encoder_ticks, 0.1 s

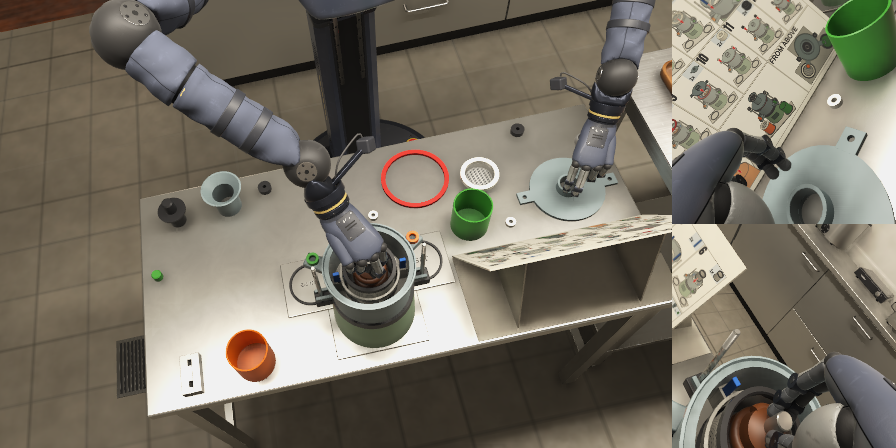R joints -67 142 42 100 61 -26 63, 608 -182 245, 5 1 -100, 93 36 5, 9, tips 15 35 124, 24 59 126, 7 58 125, -10 43 56, -22 41 51. L joints 61 67 -99 94 80 -19 -10, 493 320 64, 0 0 -100, -79 61 0, 64, tips 15 -8 125, 24 -86 126, 6 -86 125, -10 -40 66, -22 -39 60. Torso joints 773. Base. Camera 1023 -286 1178, -47 7 -88, 32 94 -9
1288,3662,2528,3184,2740,1747,2768,9,15,35,124,24,59,126,7,58,125,-10,43,56,-22,41,51,2740,2807,923,3123,2964,1831,1935,64,15,-8,125,24,-86,126,6,-86,125,-10,-40,66,-22,-39,60,773,0,0,2048

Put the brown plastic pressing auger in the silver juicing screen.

1294,3672,2509,3184,2724,1760,2794,0,19,62,113,21,43,120,6,46,119,-10,43,56,-21,41,51,2740,2808,923,3124,2964,1830,1935,64,15,-7,125,24,-86,125,6,-87,125,-10,-40,66,-21,-39,60,772,0,0,2048
